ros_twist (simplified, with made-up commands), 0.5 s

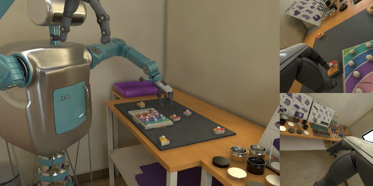R 467 -322 474, 0 0 -100, 100 0 0, 96, tips 15 -12 123, 21 106 124, 4 106 125. L 415 431 84, 2 0 -100, -98 20 -2, 16, tips 15 -25 124, 16 -69 125, 6 -43 71. Base. Camera 810 -779 496, -40 88 -26, 91 41 0

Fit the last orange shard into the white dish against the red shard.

right_twist: {linear: {x: 0.000, y: 0.000, z: 0.000}, angular: {x: 0.00, y: 0.00, z: 0.00}}
right_gripper: {position: 0.096}
right_thumb: {thumb_x: 0.000, thumb_y: 0.000, thumb_z: 0.000}
right_index: {index_x: 0.000, index_y: 0.000, index_z: 0.000}
right_middle: {middle_x: 0.000, middle_y: 0.000, middle_z: 0.000}
left_twist: {linear: {x: 0.267, y: -0.077, z: 0.001}, angular: {x: -0.02, y: 0.02, z: 0.29}}
left_gripper: {position: 0.016}
left_thumb: {thumb_x: 0.000, thumb_y: 0.000, thumb_z: 0.000}
left_index: {index_x: 0.000, index_y: 0.000, index_z: 0.000}
left_middle: {middle_x: 0.000, middle_y: 0.000, middle_z: 0.005}
cmd_vel: {linear: {x: 0.000, y: 0.000}, angular: {z: 0.000}}
